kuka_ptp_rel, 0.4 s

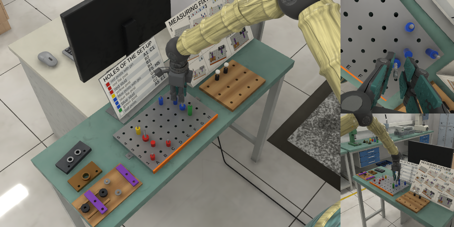R joints 118 16 17 83 -35 -42 -13, 860 -254 103, 1 0 -100, 56 -83 0, 20. Torso joints 768. Camera 136 357 1212, 48 -38 -79, -64 -77 -3

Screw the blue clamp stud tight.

PTP_REL {A1 -2.08, A2 6.44, A3 9.12, A4 1.60, A5 -13.85, A6 -4.68, A7 -41.95}
SET_torso({t1 -1.1})
